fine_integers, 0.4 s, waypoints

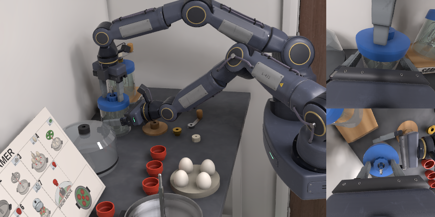R 654 -284 136, 0 0 -100, -80 59 0, 59. L 652 -281 63, 88 -41 -25, -43 -90 0, 110. Base. Camera 479 1388 951, 0 -89 -47, -100 3 -7
65414,-28362,13620,-14158,28034,-3,5940,65237,-28099,6340,22353,-5015,17373,11000,0,0,0

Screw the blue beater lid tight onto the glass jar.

65303,-28210,14498,-14182,28032,32,5960,61596,-26330,7387,22361,-5010,17368,7000,-5,5,-4
